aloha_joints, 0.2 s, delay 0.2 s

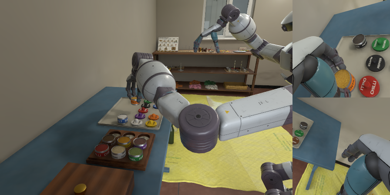R joints 117 76 -43 126 -97 97 -135, 591 -363 1117, 0 0 -100, 100 0 0, 119, tips 21 -14 152, 30 130 154, 6 130 155. L joints 108 33 -58 87 63 -73 14, 902 84 896, 1 0 -100, -84 54 -1, 44, tips 22 -25 153, 34 -90 155, 9 -90 155. Torso joints 285. Base. Camera 439 960 1265, 39 -85 -35, -91 -40 -2
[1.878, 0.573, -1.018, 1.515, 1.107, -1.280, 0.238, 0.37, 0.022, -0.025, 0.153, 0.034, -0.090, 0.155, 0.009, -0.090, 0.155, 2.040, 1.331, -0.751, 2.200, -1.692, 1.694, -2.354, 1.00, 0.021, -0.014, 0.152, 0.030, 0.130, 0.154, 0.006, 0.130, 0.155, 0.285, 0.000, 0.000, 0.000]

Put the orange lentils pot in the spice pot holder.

[1.818, 0.774, -0.972, 1.694, 1.190, -1.285, 0.220, 0.24, 0.023, -0.042, 0.150, 0.033, -0.081, 0.153, 0.009, -0.081, 0.152, 2.041, 1.330, -0.751, 2.199, -1.693, 1.697, -2.354, 1.00, 0.021, -0.014, 0.152, 0.030, 0.130, 0.154, 0.006, 0.130, 0.155, 0.285, 0.000, 0.000, 0.000]
